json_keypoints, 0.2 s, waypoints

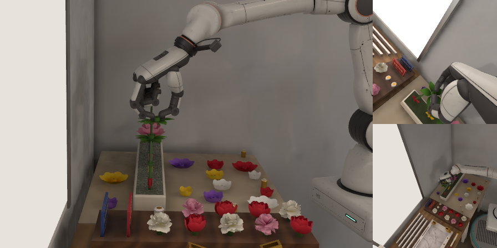R 688 -76 241, -1 -1 -100, 100 0 -1, 1, tips 24 49 154, 26 81 156, 9 62 97, -14 58 86, -31 57 78. Base. Camera 1030 1157 553, -32 -92 -24, -95 31 5
{"arm": {"points": [689.8, -74.5, 360.6, 678.1, -76.1, 240.7, 698.8, -76.1, 240.5], "thumb": [23.9, 49.4, 154.2], "index": [25.8, 80.6, 156.3], "middle": [9.4, 62.4, 97.4], "ring": [-14.5, 57.9, 86.3], "little": [-30.9, 56.9, 78.4]}, "base": [0.0, 0.0, 0.000]}

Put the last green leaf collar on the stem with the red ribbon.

{"arm": {"points": [702.7, -66.6, 332.6, 693.0, -67.4, 212.6, 712.9, -65.8, 212.6], "thumb": [24.1, 50.5, 153.9], "index": [25.8, 78.7, 155.4], "middle": [9.3, 62.5, 97.4], "ring": [-14.7, 58.2, 86.0], "little": [-30.4, 56.8, 78.3]}, "base": [-0.1, -0.1, 0.000]}
